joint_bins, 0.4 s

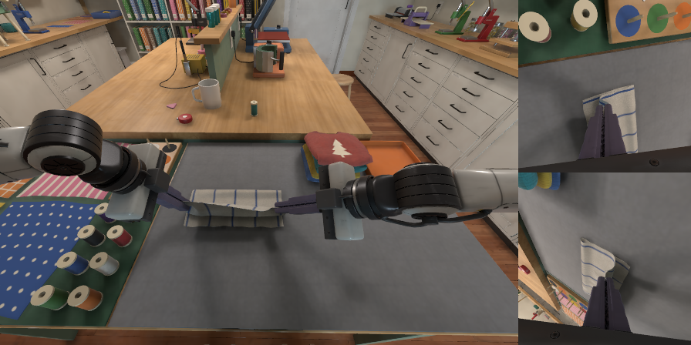R joints 103 58 -117 136 -121 30 173, 403 -53 882, 36 64 -68, -89 0 -46, 2. L joints 87 61 -85 132 76 -77 -19, 415 180 877, 31 -18 -93, 95 0 32, 2. Torso joints 287. Base. Head 0 46. Camera 151 0 1257, 70 0 -72, 0 -100 0

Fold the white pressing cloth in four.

74 137 163 134 92 142 130 0 120 132 117 138 107 138 137 1 130 128 128 128 128 128
